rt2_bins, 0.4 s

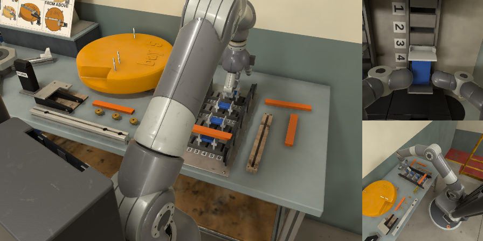R 699 137 48, 3 -1 -100, 97 24 3, 23, tips 0 -24 158, 30 121 161, 0 22 160, -30 124 158. Base. Camera -173 -279 672, 62 47 -63, 60 -80 0

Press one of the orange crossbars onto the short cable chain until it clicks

0 128 128 145 128 128 128 218 128 128 128 128 129 128 128 128 128 128 128 128 128 128 128
